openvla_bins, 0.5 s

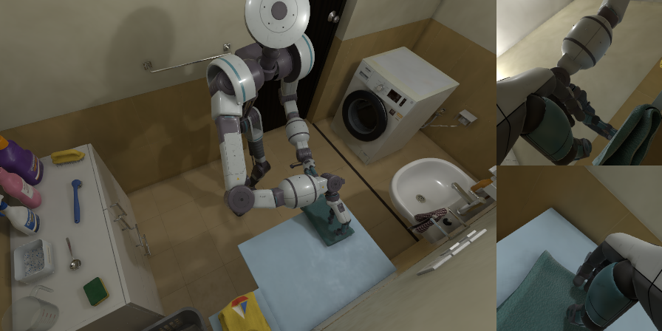R 437 304 1286, -9 71 70, 49 65 -59, 32, tips 22 32 153, 30 84 155, 6 84 154. L 380 108 1421, 36 88 -32, 25 24 94, 31, tips 21 -32 153, 30 -84 155, 6 -84 154. Base. Camera 2055, 6 -57 -82

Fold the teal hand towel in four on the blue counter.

128 137 139 151 125 135 69 128 128 128 128 128 128 128 128 128 128 128 128 128 128 128 66 128 128 128 128 128 128 128 128 128 128 128 128
